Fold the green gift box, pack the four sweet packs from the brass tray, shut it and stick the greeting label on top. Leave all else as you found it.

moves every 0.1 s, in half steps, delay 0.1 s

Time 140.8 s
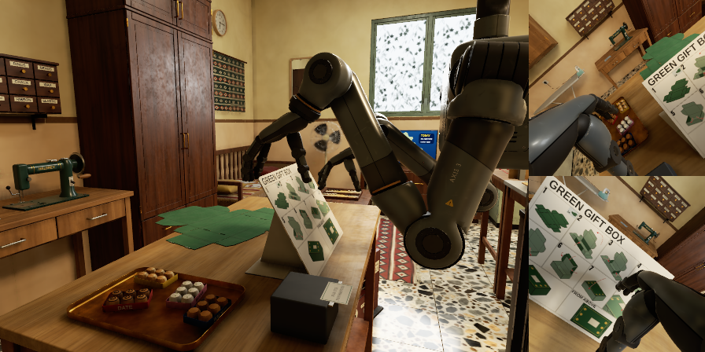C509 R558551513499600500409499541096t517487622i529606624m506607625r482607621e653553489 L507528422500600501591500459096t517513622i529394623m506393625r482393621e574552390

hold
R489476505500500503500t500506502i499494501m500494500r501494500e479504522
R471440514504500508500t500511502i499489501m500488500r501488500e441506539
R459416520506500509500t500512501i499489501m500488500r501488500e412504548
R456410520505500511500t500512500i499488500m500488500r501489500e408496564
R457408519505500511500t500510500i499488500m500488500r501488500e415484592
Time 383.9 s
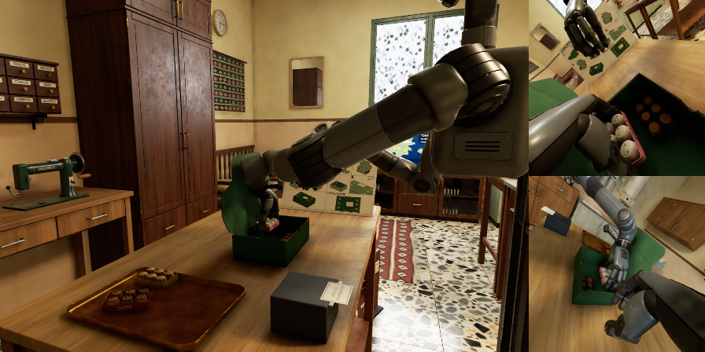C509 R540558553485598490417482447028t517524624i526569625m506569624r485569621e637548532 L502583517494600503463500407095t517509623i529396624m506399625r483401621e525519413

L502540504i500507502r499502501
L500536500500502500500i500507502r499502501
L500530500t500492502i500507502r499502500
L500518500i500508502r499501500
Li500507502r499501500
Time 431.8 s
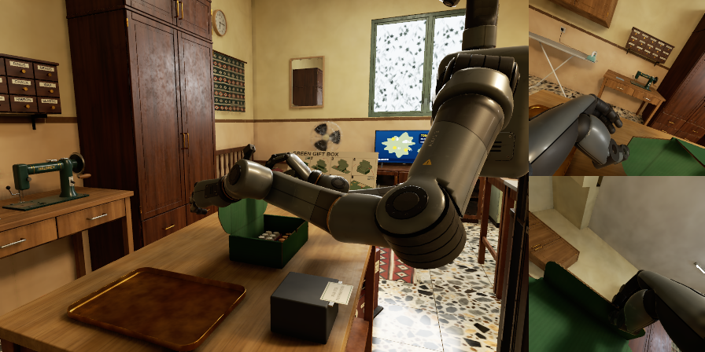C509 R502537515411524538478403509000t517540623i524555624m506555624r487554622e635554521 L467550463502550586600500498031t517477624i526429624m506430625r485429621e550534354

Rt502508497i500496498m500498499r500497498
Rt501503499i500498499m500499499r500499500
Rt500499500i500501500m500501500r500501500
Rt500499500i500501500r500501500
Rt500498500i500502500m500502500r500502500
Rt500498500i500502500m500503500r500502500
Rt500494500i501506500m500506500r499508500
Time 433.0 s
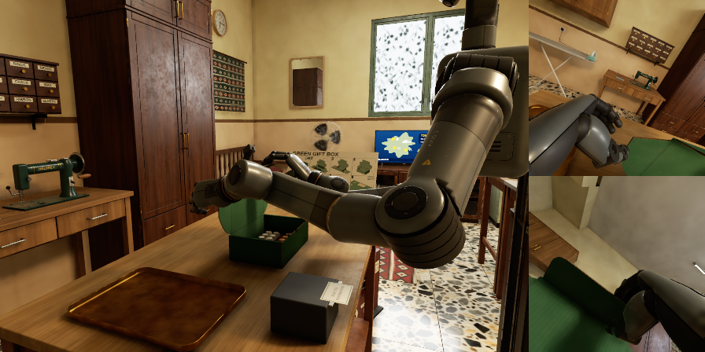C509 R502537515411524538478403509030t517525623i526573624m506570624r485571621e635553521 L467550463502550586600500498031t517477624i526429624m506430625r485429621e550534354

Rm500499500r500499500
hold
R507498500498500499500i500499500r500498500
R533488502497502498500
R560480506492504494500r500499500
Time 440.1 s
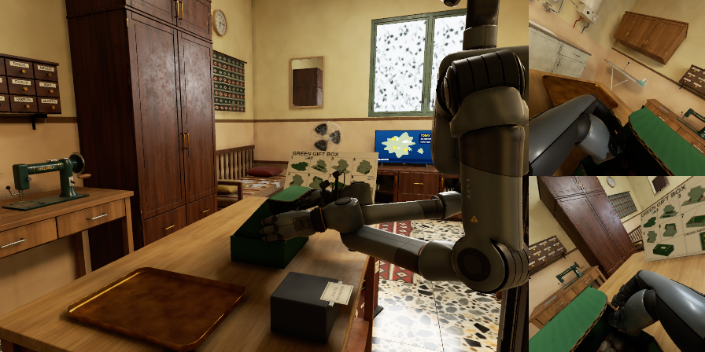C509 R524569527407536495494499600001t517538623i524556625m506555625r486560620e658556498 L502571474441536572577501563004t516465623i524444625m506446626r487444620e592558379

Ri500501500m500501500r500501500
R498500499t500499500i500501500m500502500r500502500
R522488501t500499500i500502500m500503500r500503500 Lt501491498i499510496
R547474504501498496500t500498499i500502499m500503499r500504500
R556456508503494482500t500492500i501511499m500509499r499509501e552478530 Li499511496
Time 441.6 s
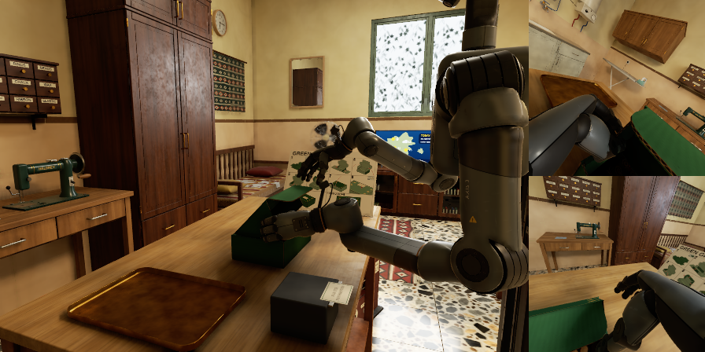C509 R536545524457588483452494587085t517496624i528597625m506598625r483601621e646546535 L502571475442536573578501562002t517465623i524446624m506447625r487444620e592558379

R454474468520462468500e390468534
R454476465520462468500
R451478462518462468500
R447490457510462465500 L502502501
R445504456502464462500
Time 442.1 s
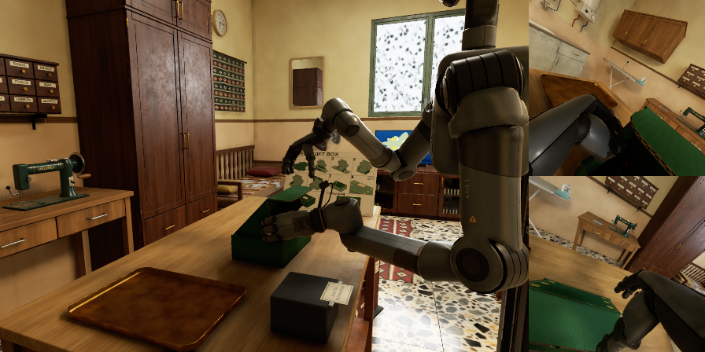C509 R523538514494600493421500561085t517496624i528597625m506598625r483598621e611535542 L502571475442536573578501562002t517465623i524446624m506447625r487444620e592558379

R443520452492468460500
R447534450485472460500
R461542458485480470500
R482546470489488480500
R500546483494496491500
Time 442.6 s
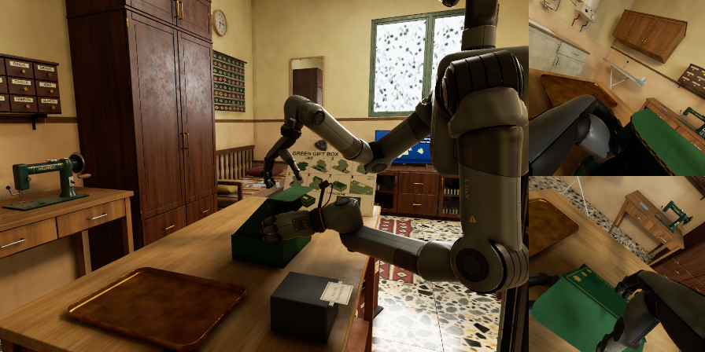C509 R512545502530595488413532538085t517496624i528597625m506598625r483598621e593531535 L502571475442536573578501562002t517465623i524446624m506447625r487444620e592558379

R509540491
R507526497499500502500
hold
hold
hold
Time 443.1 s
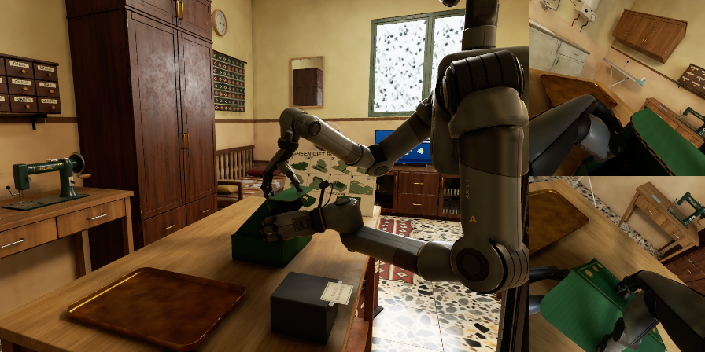C509 R513552500532594487413535536085t517496624i528597625m506598625r483598621e595533534 L502571475442536573578501562002t517465623i524446624m506447625r487444620e592558379

L502500501t500495499i500505498m500503499
L502498501t500499500i500501500m500501500
Lt500501500i500499500m500499500r500499500
L502496497t500502500i500499500m500498500r500498500
L516484477498502499500i500498499m500498499r500497500
L527472458494504498500t500502500i500498500m500497500r500496500e524488453
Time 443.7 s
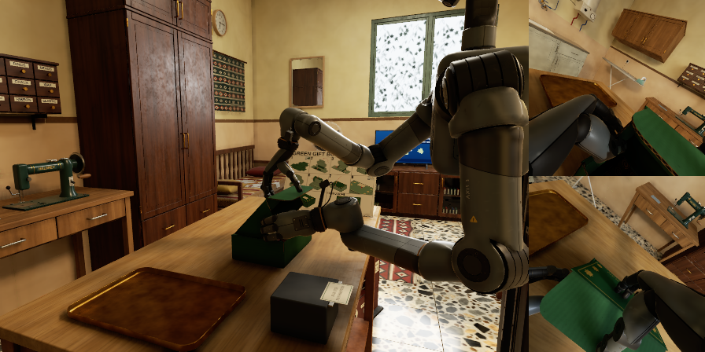C509 R513552500532594487413535536086t517496624i528598625m506598625r483598621e595533534 L502570474443537573579500561006t517467624i524444625m506445625r487443620e593558379

L512470452481516492500t500507499i501491500m500489499r499492500e505484442
R503500500 L488476455466528486500t500507499e474482440
R508510499504504508500 L472482463460534484500t500506499e443480442
R514518500507508517500 L468486472458536483500t500502500e419476448
R516516502507506515500 L468488482459538485500t500497500e405468454
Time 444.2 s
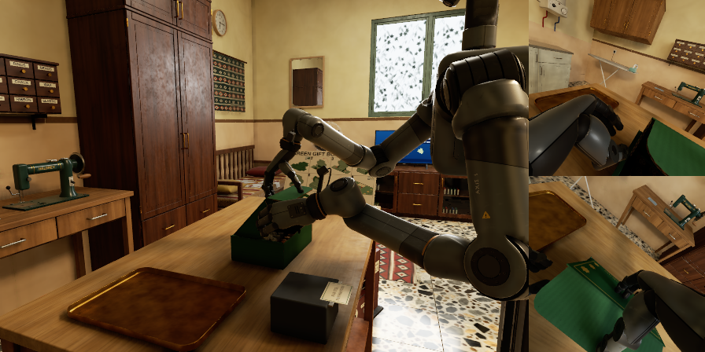C509 R514553500528595488413531538086t517495624i528598625m506598625r483598621e597534535 L502565463463559571590505543025t517476623i525435624m506435624r486435620e589553365

R510510503504502508500 L468488487459540488500
R503508500502500504500i500499500m500499500 L464492492460542491500
R501508498502500504500t500501500 L460498498463544496500
R503506500502500504500i500499500 L458502507468548500500
R503506500502500504500 L458504514472550505500
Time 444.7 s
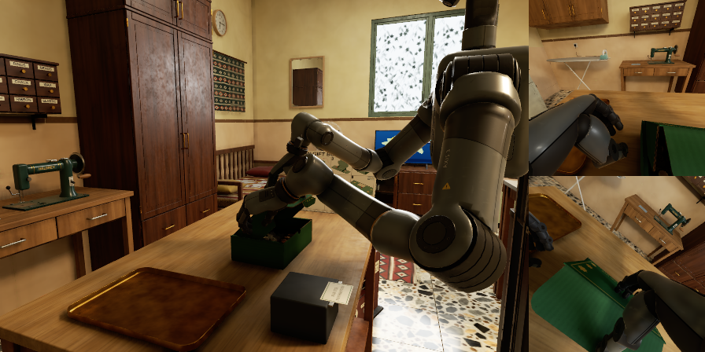C509 R515555500520598491411522541086t517495624i528598625m506598625r483598621e602536536 L494564460493584554600507503022t517473623i525435624m506434624r486435620e564542355

R503506500502500504500 L456506520477550508500
R503508500502500504500 L454510526480552511500e425442506
R503508500500500503500 L456512530482554512500
R503508500500500503500 L455512532482554512500
R501506498502500504500t500502500 L455512532484552513500
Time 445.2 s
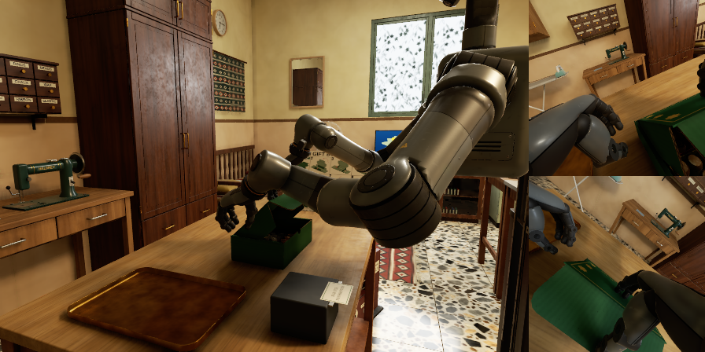C509 R515556500516598492411518541086t517495623i528597625m506598625r483598621e604537536 L482567466507594535588511454022t517473623i525435624m506434624r486435620e542527355

R501506498502500504500 L455512532484552513500
R500506500i500499501 L458514534486554512500
R502508501500500503500 L462514537486554512500
R502508501502500504500 L470520545491554513500
R503508500502500504500t501502501 L479524554494554513500
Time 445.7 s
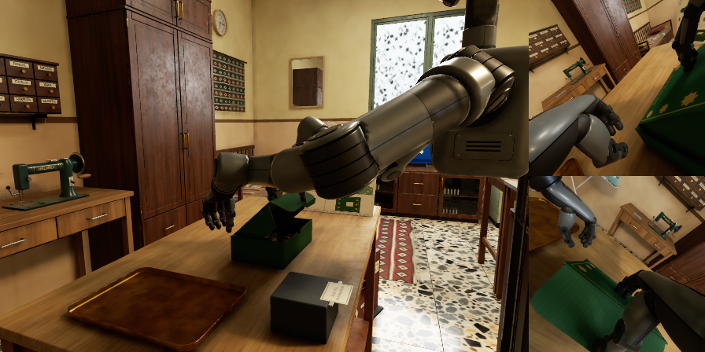C509 R516557500513599494410514541086t517495623i528598625m506598625r483598621e606537537 L471571475508598518553511416022t517473623i525435624m506434624r486435620e526514367

R501508498502500504500i500499500 L493532569501556513500
R501508498 L505538582506556512500
R502506501500500503500 L515544589512554511500
R502506501502500504500 L522544589513550509500
R500508500 L532538576510538510500
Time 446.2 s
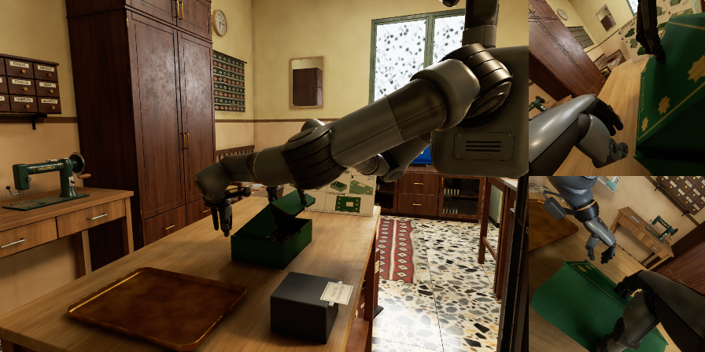C509 R516558500509600496410510541085t517496624i528597625m506598625r483598621e608538537 L472580495506598519505519402022t517473623i525435624m506434624r486435620e521515392

R501508498500500503500i500499499 L539530562507524510500
R501506498502500504500 L540524543504510508500
R501506498 L537516534504504505500
Rt500503500 L525510523
L512506511
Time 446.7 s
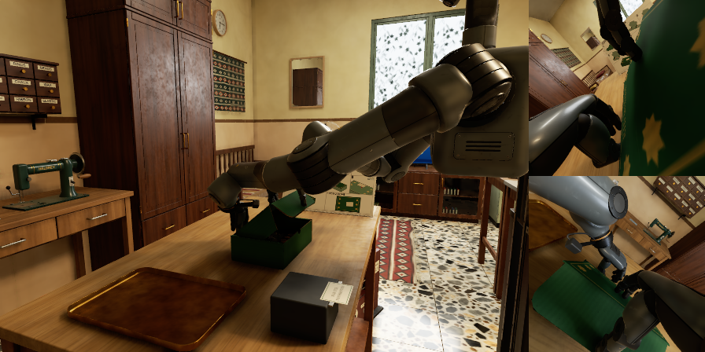C509 R516559500507600497409507541085t517496624i528597624m506598625r483598621e609539537 L482587510503597524487524404022t517473623i525435624m506434624r486435620e525520407

Ri500500501 Lt501499501
Lt501499501
hold
hold
R497510493503502507500 L503500492t502499500
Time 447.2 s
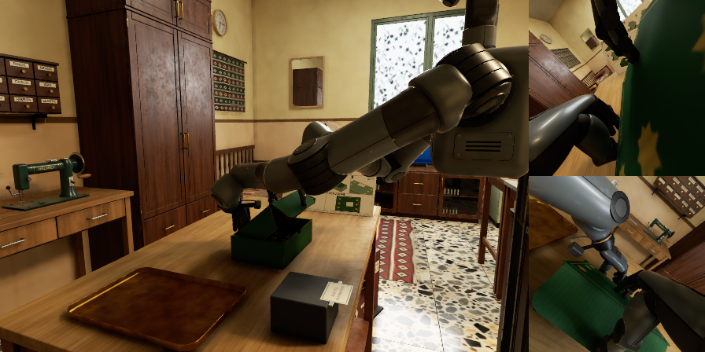C509 R516560500506600497409507541085t517496623i528598625m506598625r483598621e609539537 L482587510503597524487524404021t516472624i525435624m506434624r486435620e525521407

R495516487505502513500 L503500485
R493522490507502515500 L502502487500500500500
R491528499508502516500e517504504
R488530504507500515500t502503501e515502506
R485528507503500510500e509502504
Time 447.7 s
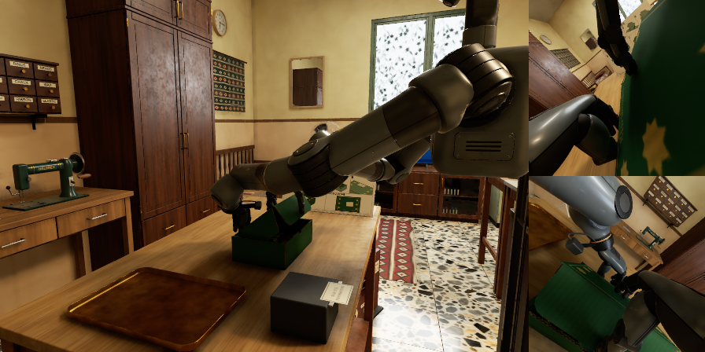C509 R514564499495600503410494543085t516495623i528597625m506598625r483598621e612540537 L483587509503597524487524404020t516471624i525435624m506434624r486435620e525521405

R481524509 Lt502501500
R480522511500500500500
R479516509498500496500 Lt502502500
R481514509496500495500t502506502
R489514505498500499500
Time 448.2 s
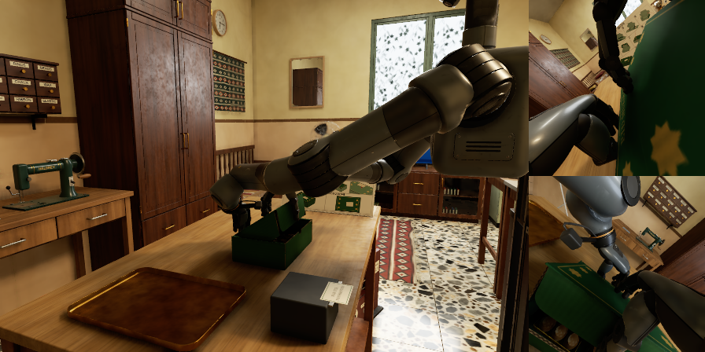C509 R509569501495600502410494542088t517493623i528597625m506598625r483598621e611540537 L482587508503597524487524404020t516471623i525435624m506434624r486435620e525521405

R496516502502500504500t502509502
R502520501504502505500 Lt504502501
R506520499504502505500t502512502
R510520497504502505500t502511502i500499500
R511518495503502502500t502511502 Lt505501500
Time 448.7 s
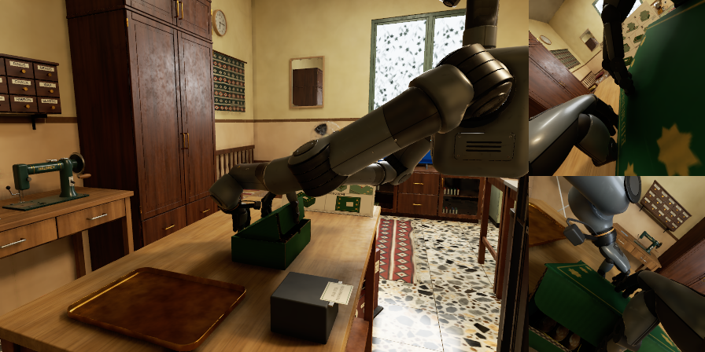C509 R510571500489599505410488542088t517494623i528599625m506600624r483598621e613541537 L482587508504597524487524404022t516473624i525435624m506434624r486435620e525521406

R511516495i500497500m500497501 Lt504500500
R508514496497500493500m500495501 Lt504500500
Ri499495501m500494501r500498500
R504512498t501506501i499493502m500492501
Lt502499500
Rt501505501i499492502m500491501r500497500
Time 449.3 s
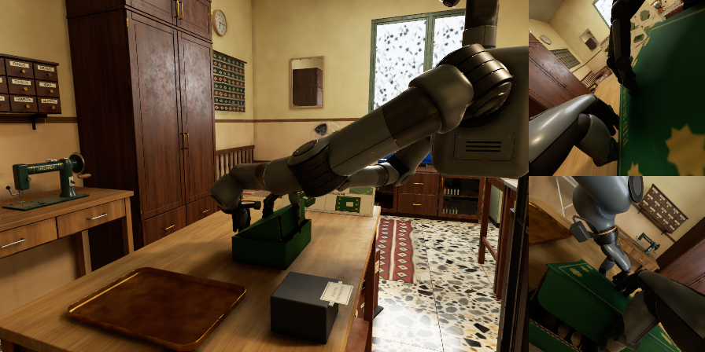C509 R511572500487599506410486542087t517498624i529601624m506602624r483599621e615542537 L482587508504597524487524404022t518473624i525435624m506434624r486435620e525521405

R503512500498500496500m500490501
R500516497500498500500t500503500i499493501m500495501r500499500 Lt501499500
R498520496503494507500t500506501i500494501m500497501r500499500
R499522494503496507500
R501520496502498504500i500496501m500499500r500498500 Lt501499500
